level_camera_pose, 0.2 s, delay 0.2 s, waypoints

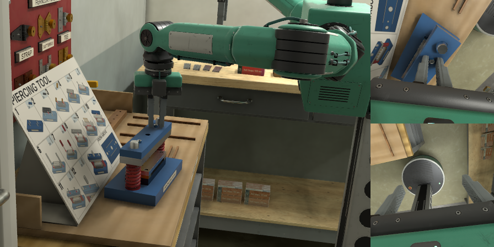R 139 225 1873, 0 100 0, 16 1 99, 110. L -45 410 1264, 1 100 0, 99 -1 14, 15. Base. Camera 566, 2 31 95, 100 -6 0
R535556718500600500516501599110 L489603566501600500599499514015 B500500500

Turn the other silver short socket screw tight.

R535556718500600500516500599110 L489603566500600500585500448003
